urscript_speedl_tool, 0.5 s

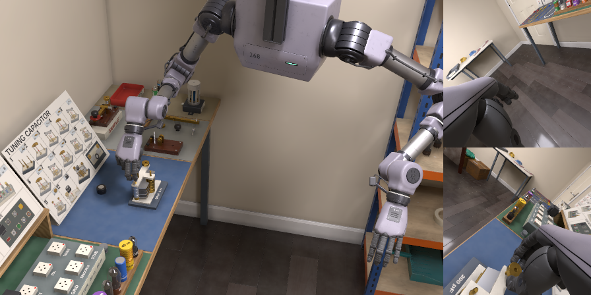R -249 1036 1369, 0 100 0, -16 0 -99, 19, tips 15 30 124, 22 65 125, 5 63 125, -12 43 56, -28 40 51. L 487 1031 1057, 0 100 0, 43 0 90, 96, tips 15 12 123, 26 -105 124, 5 -106 125, -16 -106 122, -40 -102 103. Base. Camera 1158, 2 56 83, 100 -4 0

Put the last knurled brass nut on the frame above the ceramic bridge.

speedl(in_tool([0.006, 0.006, 0.003, 0.00, 0.00, -0.06]), a=5) # right
rq_move(246) # right
set_thumb([0.000, 0.000, 0.000]) # right
set_index([0.000, 0.000, 0.000]) # right
set_middle([0.000, 0.000, 0.000]) # right
set_ring([0.000, 0.000, 0.000]) # right
set_little([0.000, 0.000, 0.000]) # right
speedl(in_tool([0.000, 0.000, 0.000, 0.00, 0.00, 0.00]), a=5) # left
rq_move(0) # left
set_thumb([0.000, 0.000, 0.000]) # left
set_index([0.000, 0.000, 0.000]) # left
set_middle([0.000, 0.000, 0.000]) # left
set_ring([0.000, 0.000, 0.000]) # left
set_little([0.000, 0.000, 0.000]) # left
set_base([0.000, 0.000, 0.000])
